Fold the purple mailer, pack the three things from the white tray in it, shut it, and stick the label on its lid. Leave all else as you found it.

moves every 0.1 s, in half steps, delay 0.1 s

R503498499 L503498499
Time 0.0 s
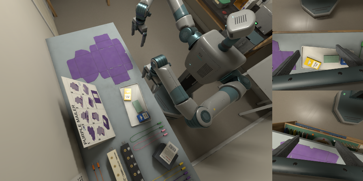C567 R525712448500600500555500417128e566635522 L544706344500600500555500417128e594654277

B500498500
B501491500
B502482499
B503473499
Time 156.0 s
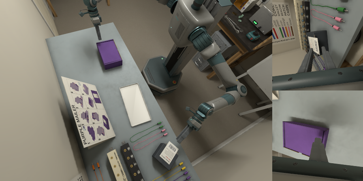C567 R448713443513594468464534587000e492652532 L591718250444547432530588536029e704697336

hold
L479510474
L460522449
L459516446
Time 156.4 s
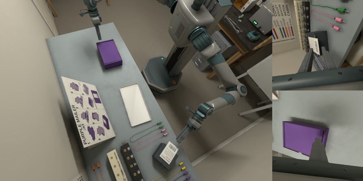C567 R448712444513594468464534587000e492652532 L589719248443547432530588536029e700695332

L473502466
L490490486500500500500
hold
hold
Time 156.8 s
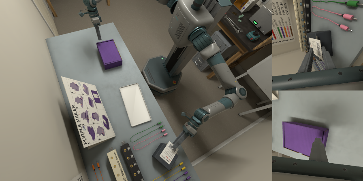C567 R448713444513594468464534587000e492652532 L584721241443547432530588536029e696692329

L501498503500500500470
hold
hold
hold
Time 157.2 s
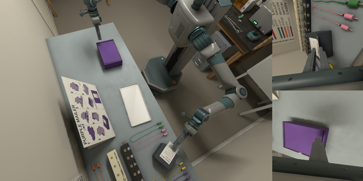C567 R448713444513594468464534587000e492652532 L584720241443547432530588536000e696692329

hold
hold
L503478505
L506458508503500499500e497496497
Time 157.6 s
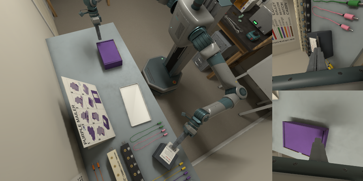C567 R448713444513594468464534587000e492652532 L583720241443547432530588536000e696692329

L511440516506500496500
L519430525508500494500
L527424534509500492500
L532420542509500491500e504492501
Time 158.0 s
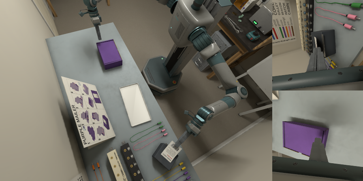C567 R448712444513594468464535587000e492652532 L586710244445551434532586539000e697690329

L539416549509500492500e505498504
L539418549509500492500e502498501
L528442537e504498501
L515470520
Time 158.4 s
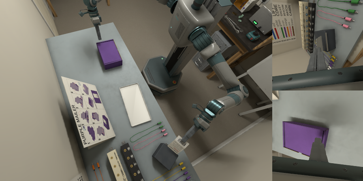C567 R448713444513594468464534587000e492652532 L592696252447557437536582544000e699690330

hold
hold
hold
hold
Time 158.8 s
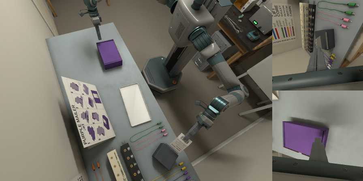C567 R448713444513594468464534587000e492652532 L593694253448558437537582544000e699690330

hold
L470482545500504500500
L437468588500508500500
L413456621498510499500e465472472
L411456628500510500500e454468466
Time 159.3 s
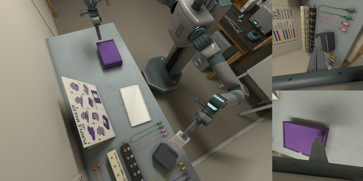C567 R448712444513594468464534587000e492652532 L587691263446558439538582543000e696687328

L411460626500510500500e447460463
L411464626500510500500e439450461
L409468628500510500500e432442458
L408472630500512500500
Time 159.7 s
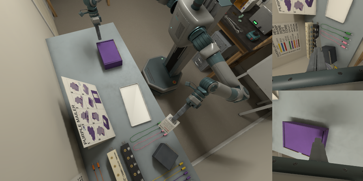C567 R448712444513594468464534587000e492652532 L571684285442557442540582540000e685679321

L408478631500512500500
L408482631502512501500
L408488630502512501500
L408492630500512500500e378416474
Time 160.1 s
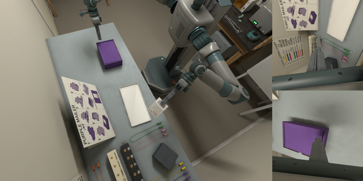C567 R448713444513594468464534587000e492652532 L554681309439557446543582538000e668666315

L408496631500510500500
L409498632500510500500
L409500632500512500500
L409500632500512500500e341424514
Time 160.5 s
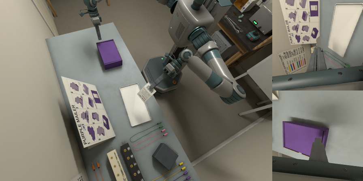C567 R448713444513594468464534587000e492652532 L538681332435557449545582535000e643651313

L409500632500512500500e337426528
L408500631500512500500e334432542
L408500631500512500500e337444551
L408504631502512501500e340458562
